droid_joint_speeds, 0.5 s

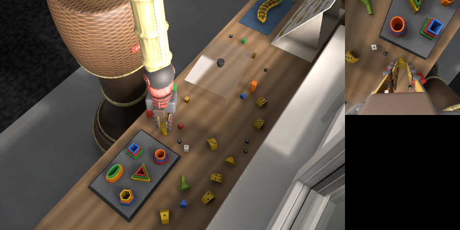R joints 15 31 47 93 -1 9 38, 467 -115 819, 0 0 -100, -78 -62 0, 24. Torso joints 372. Base. Camera 859 -409 1684, -39 34 -85, 68 74 -2

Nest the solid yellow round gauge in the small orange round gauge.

[0.02, -0.17, -0.06, 0.10, 0.03, 0.13, -0.07, 1.00, 0.000, 0.000, 0.000, 0.000]
